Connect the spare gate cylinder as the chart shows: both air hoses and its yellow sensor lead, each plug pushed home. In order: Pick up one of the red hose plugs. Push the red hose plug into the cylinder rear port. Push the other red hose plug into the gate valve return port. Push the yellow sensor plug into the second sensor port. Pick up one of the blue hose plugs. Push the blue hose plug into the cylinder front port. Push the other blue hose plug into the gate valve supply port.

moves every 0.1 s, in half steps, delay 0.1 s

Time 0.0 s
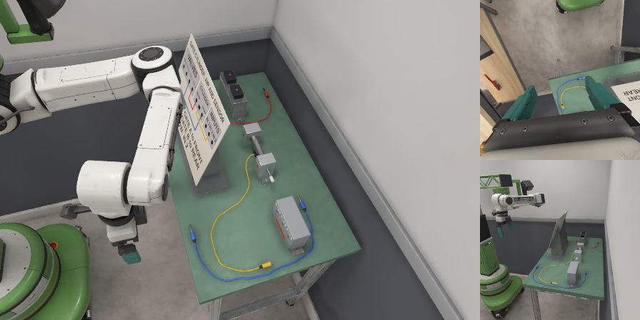C554 R452680319500600500473500596094e461630401

hold
R500494500
R500482500e500482500
R500464500e500464500
R498450500e500452500
R498444500e500450500
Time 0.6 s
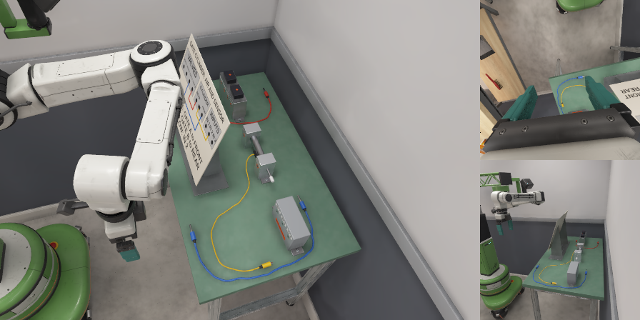C554 R452674319500600500473500596094e461626401

R500448500e500450500
R500452500e500454500
R500458500e500458500
R498468500e500464500
Re500480500
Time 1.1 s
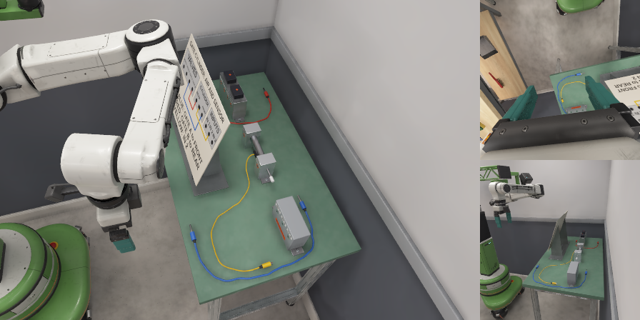C554 R452661319500600500473500596094e461613401

hold
R500500500
hold
hold
hold
B502498502
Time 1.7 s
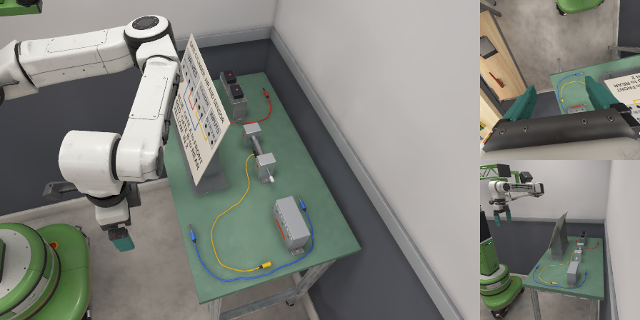C554 R452661319500600500473500596094e461611401

B505495506
B509493511
B513490515
B517486520
B521483524
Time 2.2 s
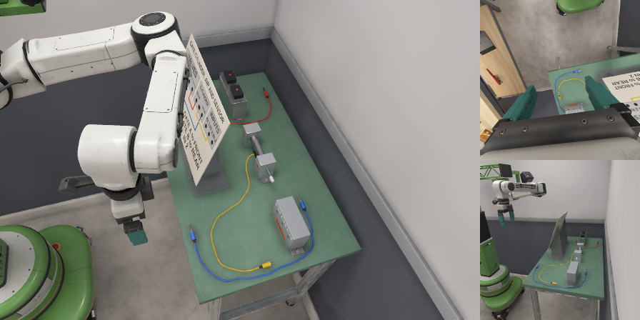C554 R459661323500600500470500595094e464611404

B524481528
B527479531
B530476534
B533474538
B535472540
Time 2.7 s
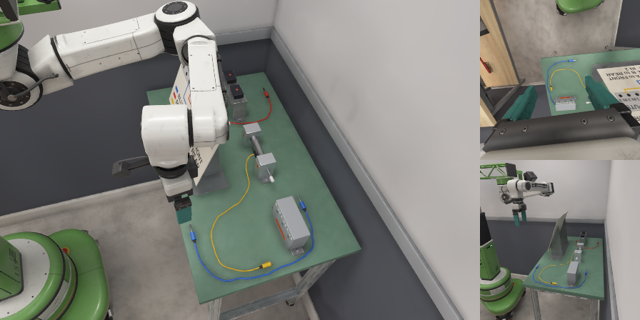C554 R479661336500600500459500591094e474611416

B537471542
B539470544
B540470545
B540469546
B540468546
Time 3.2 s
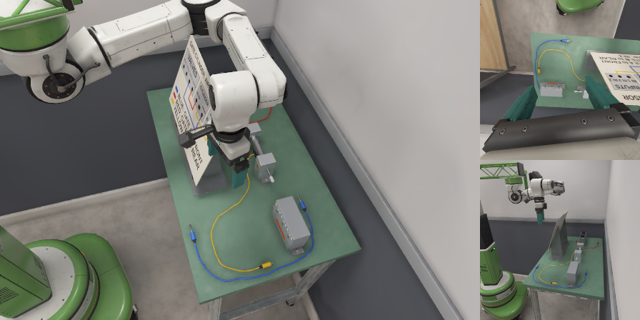C554 R505661358500600500444500583094e487611436

B540469546
B540470545
B538470544
B537471542
B535472540
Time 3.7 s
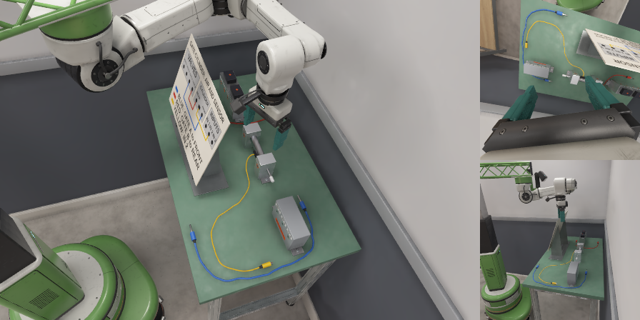C554 R528661386500600500431500572094e496611459

B533474538
B531476535
B527478531
B524481528
B521483525
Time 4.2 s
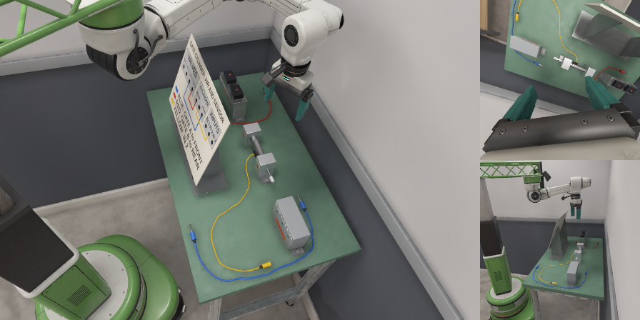C554 R542661409500600500422500563094e501611479

B518486520
B514489516
B509492511
B505495507
hold
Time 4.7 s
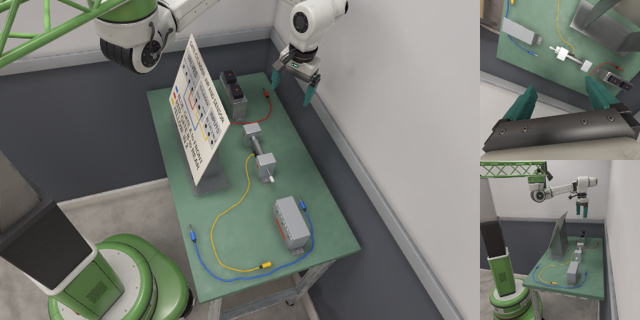C554 R547661421500600500418500558094e502611489

hold
hold
hold
E496503
E476517
E446538
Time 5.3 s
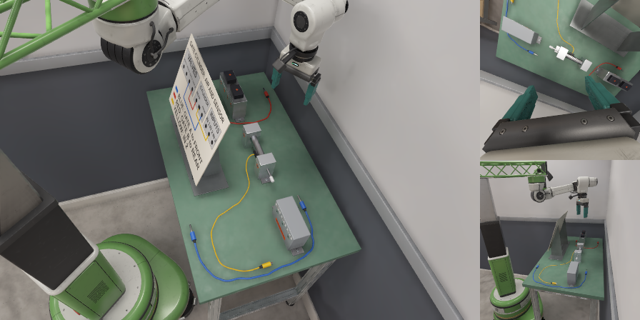C554 R548661421500600500418500557094e502611490

E417557
E403567
E410562
E438543
hold
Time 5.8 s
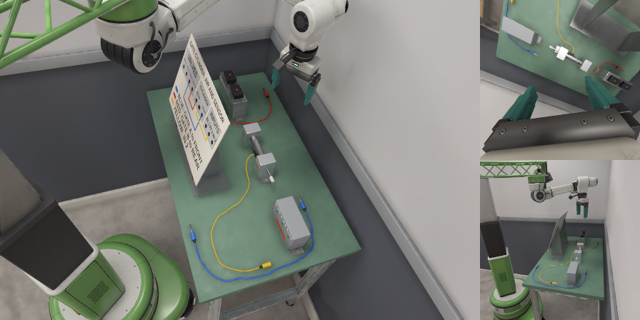C554 R548661421500600500418500557094e502611490

hold
hold
hold
hold
hold
R500518514500510500460
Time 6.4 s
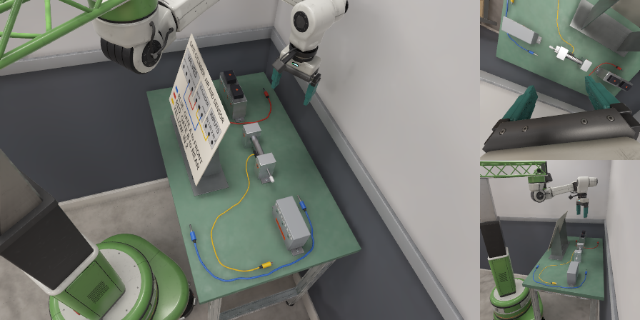C554 R548661421500600500418500557094e502611490

R499538530498524498460
R497558548499536496460
R496572558499546496500
R496586568499554496460e442556538
R497592575499558494460
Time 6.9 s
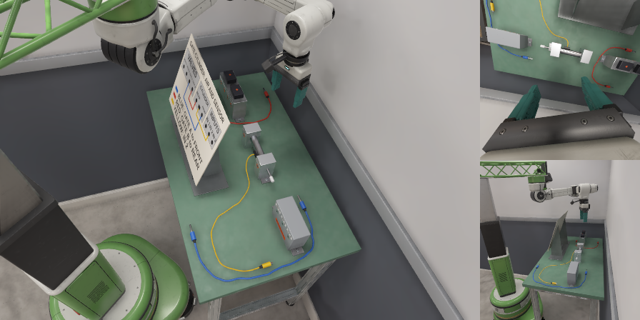C554 R547674432502600498438503579076e495620496

R496592581501560494462
R495590584503562492500e432550527
R496582591505562493500e433532525
R499574597509564494500
R500564604513566494500
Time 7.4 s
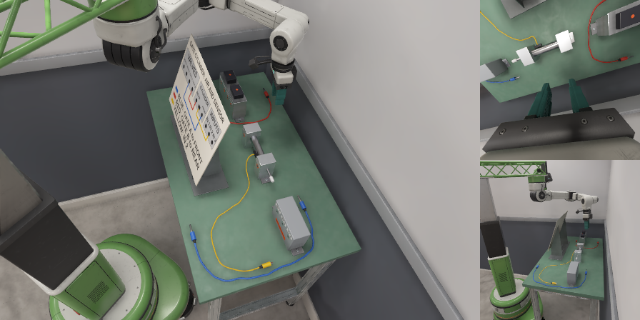C554 R546698455507600498489503599034e478633504

R501556610516566493500
R500552612517564495500e453502512
R500550612519564497500e462498509
R499550609516566499500e468500507
R497552607514566500500
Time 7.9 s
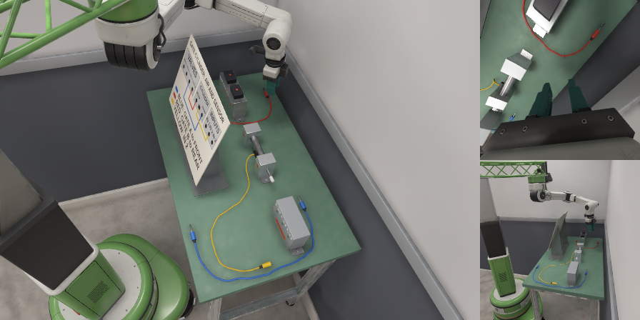C554 R547713483512599507546488588034e465636507

R496554605512566502500
R494558603509566504500
R492558600505568505500
R491560594503566505500
R493558576502552502500
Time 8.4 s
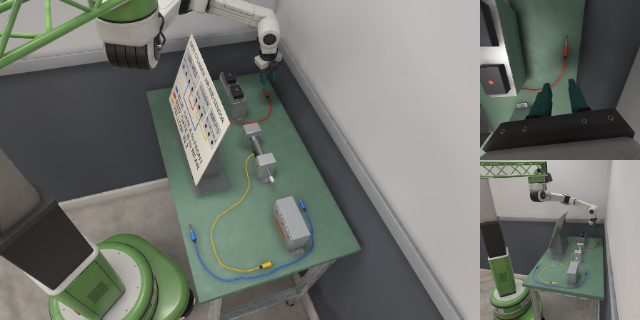C554 R545728511513599506588486545034e459642507

R496554554502536500500e510530492
R501542529500520500500
R502528513
R501514504
R500506500
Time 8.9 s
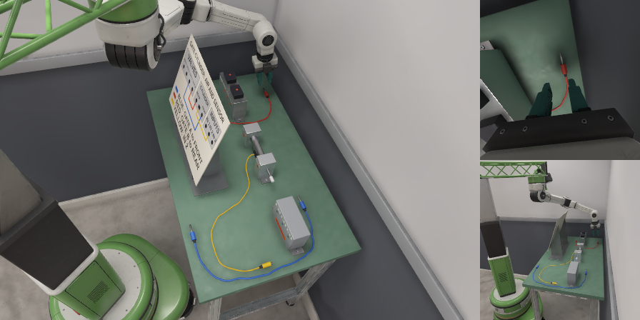C554 R544739521513599503596487523034e461650505

hold
hold
R500500500
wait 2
Re508480503
Re515460507
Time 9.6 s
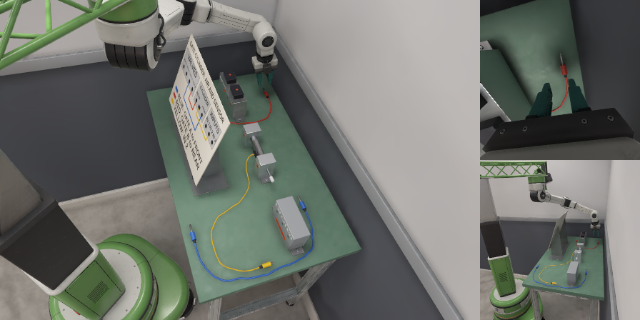C554 R544740521513599503596486524034e461651505

Re521450508
Re521452506
Re526452503
Re526454501
Re527456499
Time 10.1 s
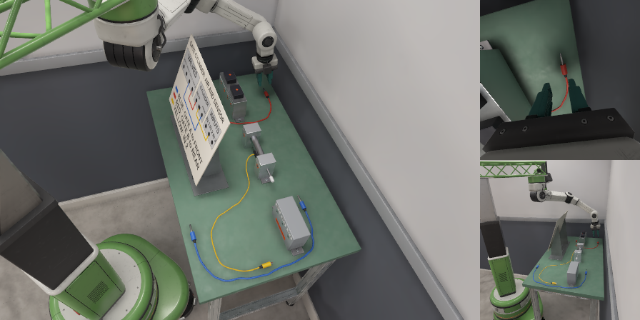C554 R544740521513599504596486524034e467639506

Re523466498
Re517474497
hold
hold
hold
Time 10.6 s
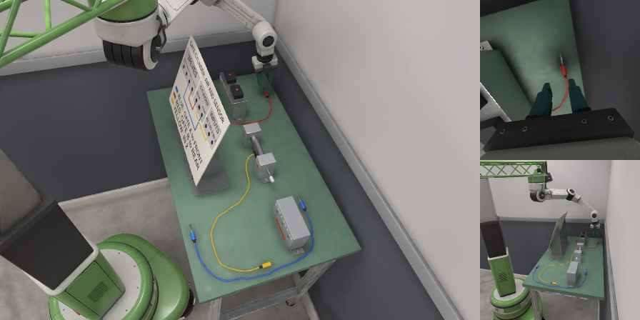C554 R544740521513599504596486524034e472631506

hold
R504524501500498500493e496534497
R509552504500494498500e499568492
R517574505500492498500e507596481
R523576508500492500500e519596471
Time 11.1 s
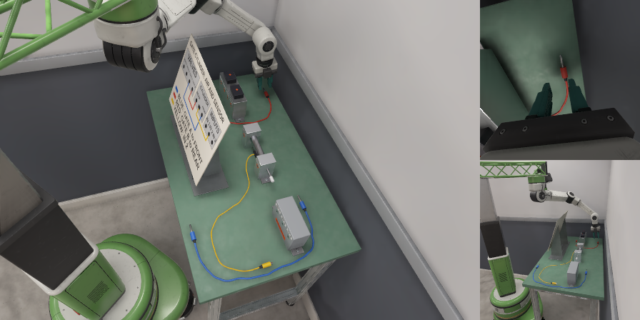C554 R546747522514599504595486526031e472639505

R519568505
R515546505
R509520504
R504508501
hold
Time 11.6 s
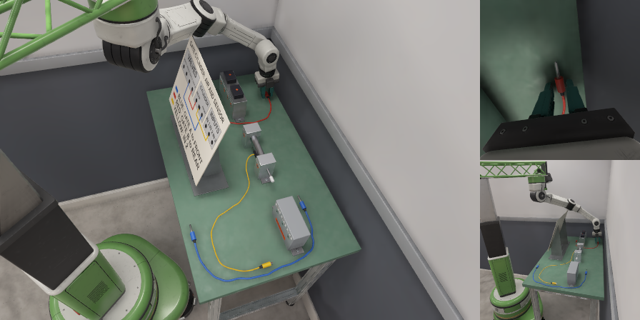C554 R550760523513599504595486529027e477655499

R500500500500500500473
hold
hold
hold
hold
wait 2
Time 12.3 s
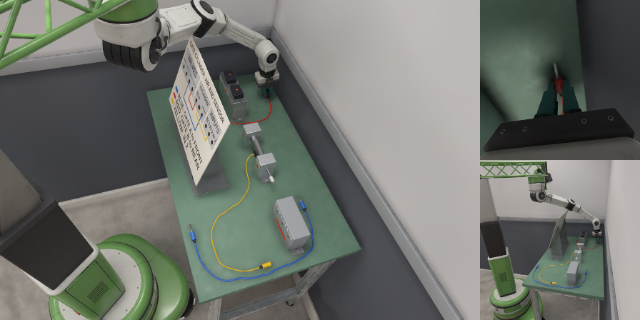C554 R550760523513599504595486529015e477656499

hold
R500496500
R494478497
R487456496
R479432494e464436530
R475422491500500500500e464426530
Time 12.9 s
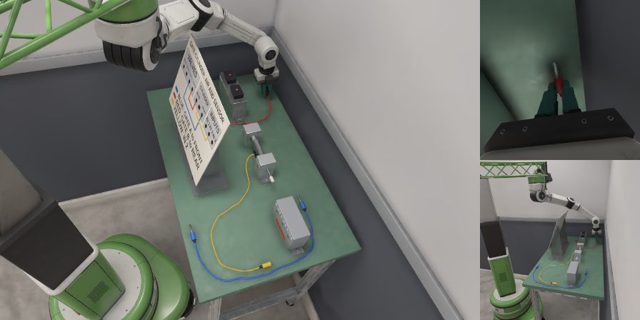C554 R548754523513599504595486529014e475652501

R483444493
hold
hold
hold
R498476500
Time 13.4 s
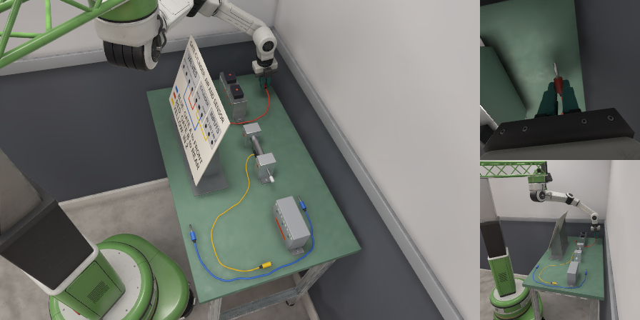C554 R545745522513599504595486529014e470641505

R499452496500502500500
R497430481500506500500
R497428459500514500500e482436511
R493448424502524500500e493440507
R486478394502532500500e502452502
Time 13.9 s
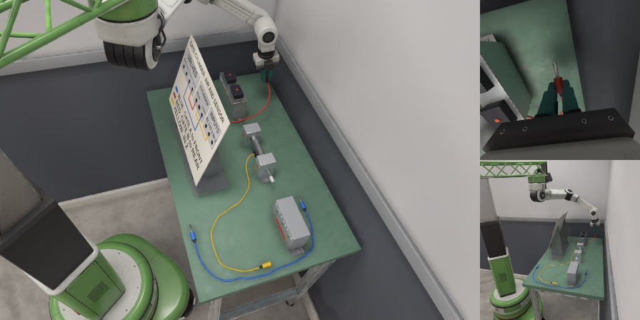C554 R545731516514599504596485522014e466632508

R485494379502536500500
R483498379502538502500
R479496380504542503500
R472498381503544505500e534474490
R466496384505548507500e545468486
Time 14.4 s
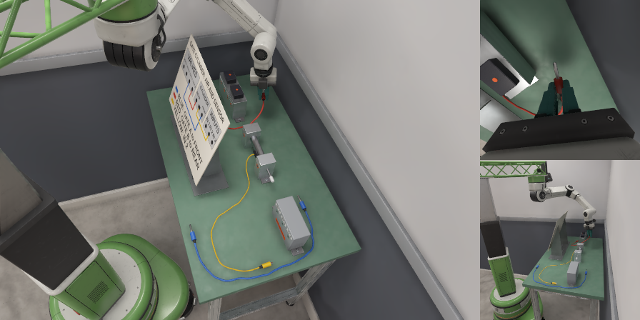C554 R540729485514599502598486487014e469622507

R460494385505552509500e543474485
R453492386503554509500e546482482
R449492389502556511500e551486479
R446490395502560511500e553484477
R440494406502562513500e553488475
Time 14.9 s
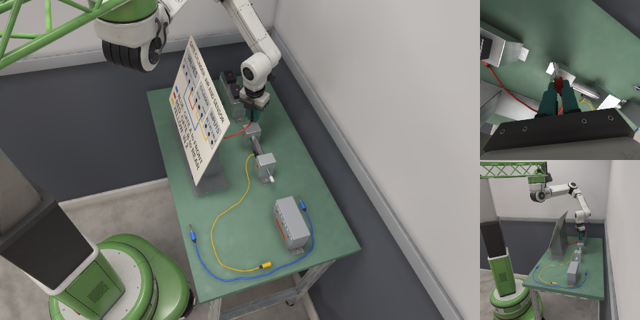C554 R528728455507600501581494442014e481616503

R434496435502564511500
R430504471501562508500e500506498
R433532508501554506500e464538520
R444562529499544506500e444570531
R468574523499526504500
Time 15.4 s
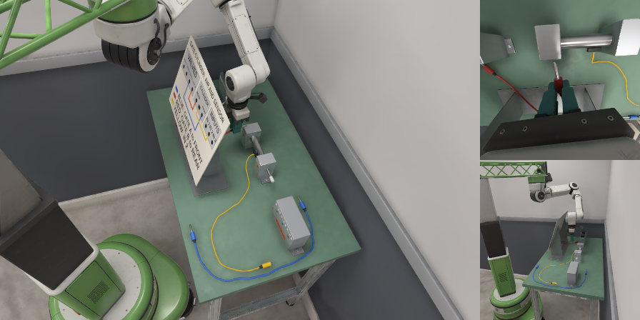C554 R511732446500600500540500408014e485617501

R486570510500510500500e461588511
R498554500e470574507
R500532502
R502514500
R500506500
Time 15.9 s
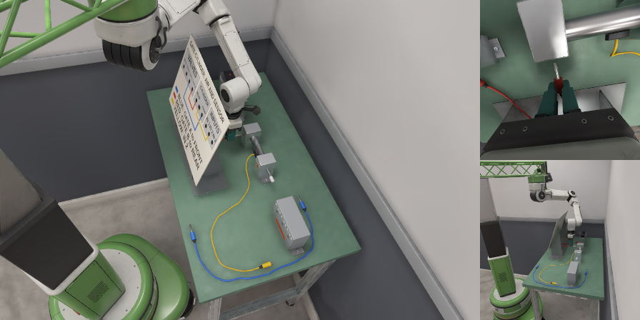C554 R508746448499600500532500405014e476635504

hold
R500500500
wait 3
R504500499500502500500
R508500499
R512500502
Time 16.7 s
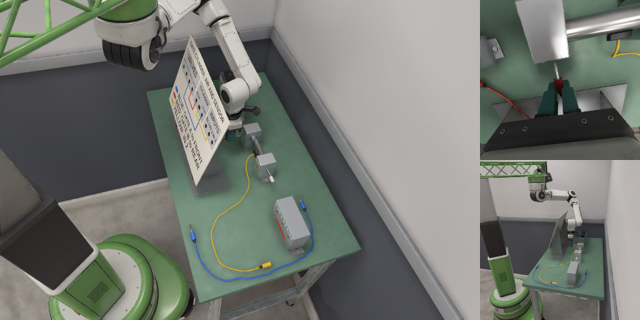C554 R509746448499600500532500405014e477636504

R511500504
R511500504
R511498504
R511498504
R511500504
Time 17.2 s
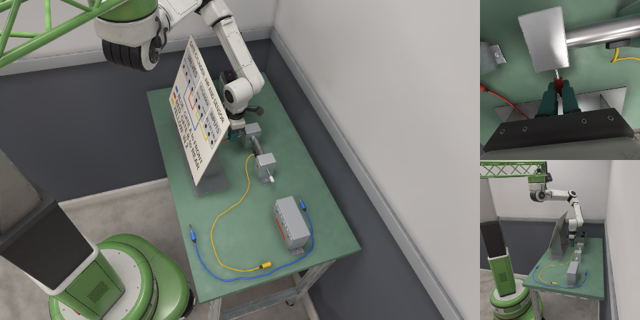C554 R511746449499600500532500405014e478635504

R511500504
R511500504
R513500504500502498500
R515500505
R515500505
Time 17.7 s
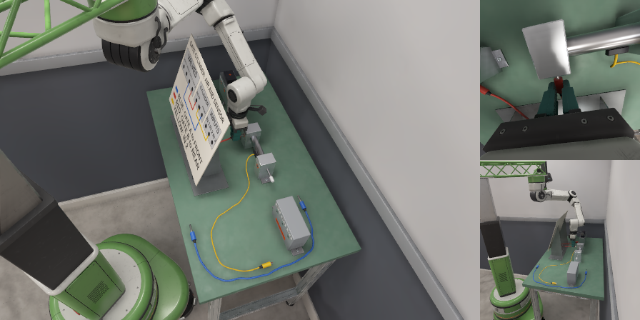C554 R514746450499600500531500405014e479635503

R515500505
R519500505
R521500506
R525500509
R527500509
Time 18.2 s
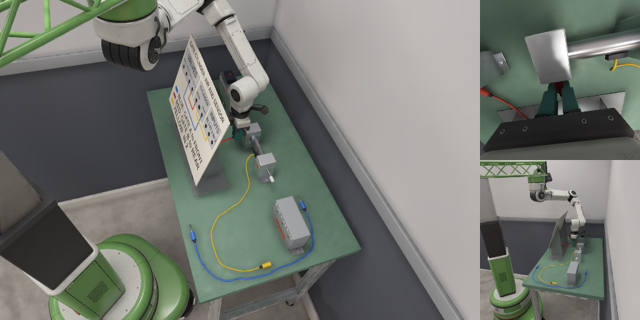C554 R515746450498600499531500405014e480635503

R521500506
hold
hold
R506500501
R500500500501500496520
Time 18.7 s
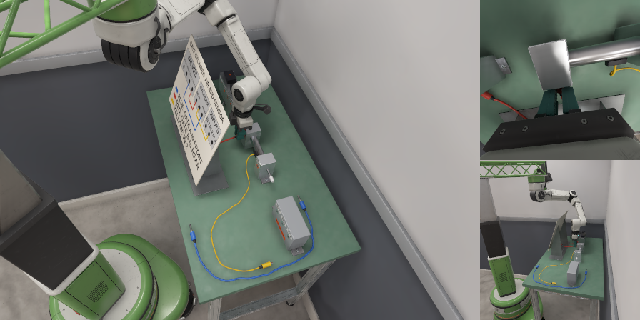C554 R518746451498600500531500405014e481635503

R498500498
hold
hold
hold
hold
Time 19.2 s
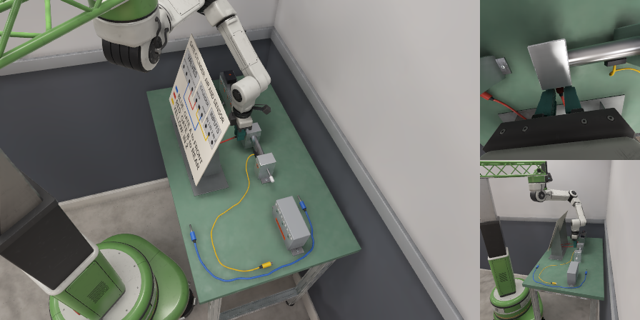C554 R518746451500600500531500405024e480635503

hold
hold
R500496500
R498478500
R496454501498500498500
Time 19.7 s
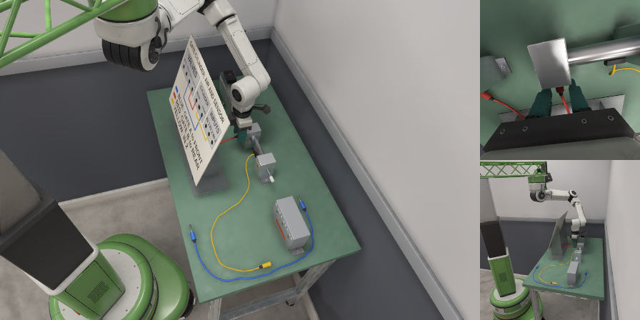C554 R517746451500600500531500405034e480635503

R495426505
R493410515498500498500
R484412542497496495500e436416519
R479426563495492495500e415418519
R483454548e437452511
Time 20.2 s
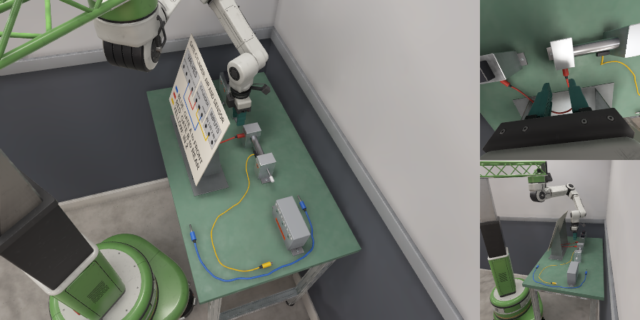C554 R515726457503600498533497406034e471620506

R495482519e475484504
R500500502500500500500
hold
hold
hold
Re483524505
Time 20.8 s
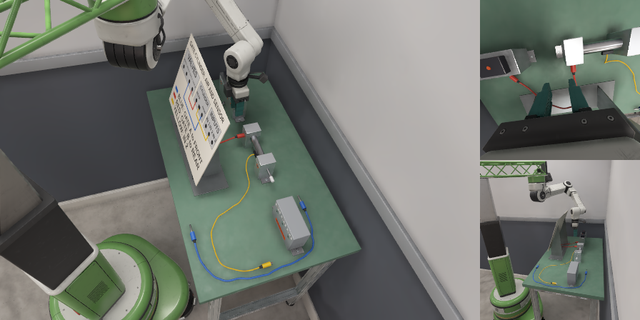C554 R513722461504600497534496406034e463613508

Re464550510
Re455566510
Re454570506
Re457570502
Re462570497
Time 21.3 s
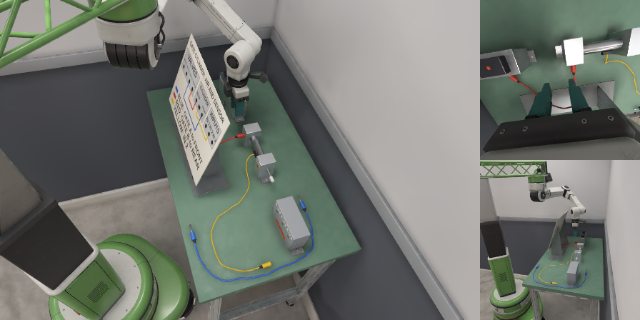C554 R514722461504600497534496406034e455625510

Re463572493
R500500498e465574490
R495492515500498498500e455554490
R486472554499494496500e430508496
R474458589497488495500e407474498
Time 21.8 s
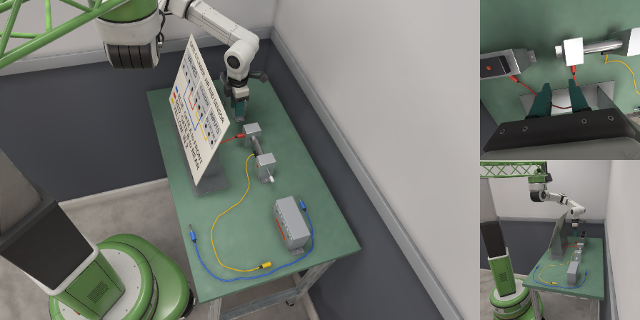C554 R513722462504600497535496406034e444643508

R465460605495478495500
R461482605491468494500
R456514598489456494500
R452546585487446494500
R453570571485442495500
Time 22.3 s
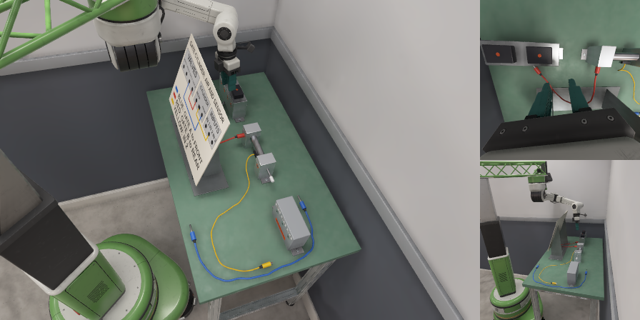C554 R504716488510599492556488418034e419640505

R458578555487450496500e445554464
R469574539491466494500e463548469
R479560525495482493500
R488542512499492494500
R495524505
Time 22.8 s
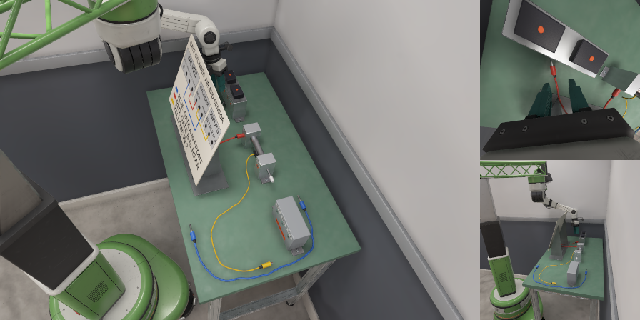C554 R495734501519597487581477445034e405654496

R498512502
R500504502
hold
hold
R499518496494504497493
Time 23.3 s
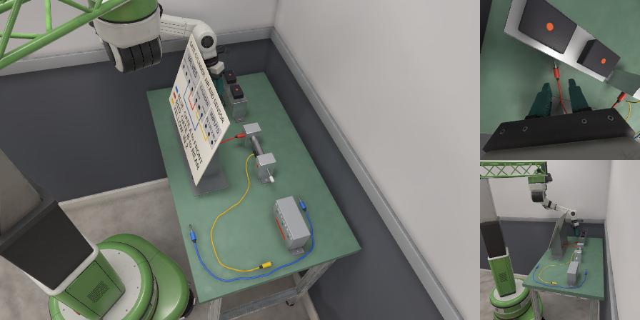C554 R494738502521597488581476446034e404656495

R495538491491506496500
R497556495496506501500
R502562500505504505500
R508566499
R509562495504500501500e523528496
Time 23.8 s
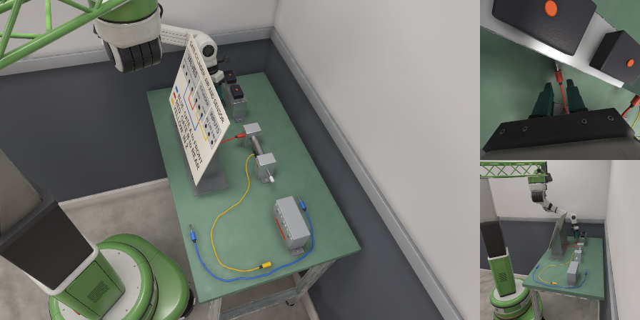C554 R494750501520597485579475443027e407662493

R508548491
R506534491
R503516494500500500500
hold
hold
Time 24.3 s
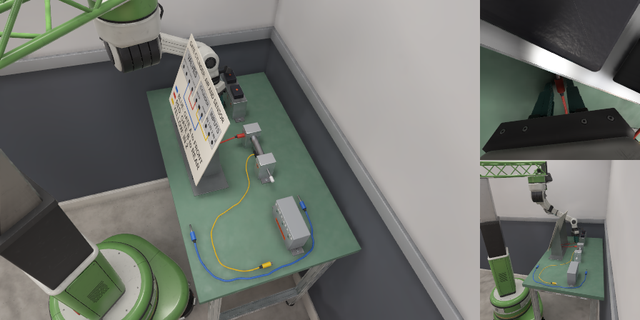C554 R496760500520597486579476443027e411668492

R500500500500500500473
hold
hold
hold
hold
hold
